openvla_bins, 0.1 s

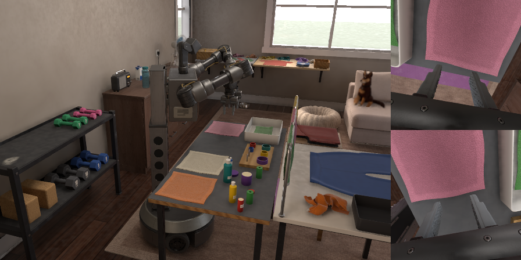R 232 -118 2369, -1 93 36, 95 12 -28, 49. L 280 -172 2511, 0 93 37, -95 -11 28, 49. Base. Camera 906, 1 -93 -36

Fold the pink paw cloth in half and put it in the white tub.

121 127 131 128 128 128 114 120 127 131 128 128 128 113 128 128 128
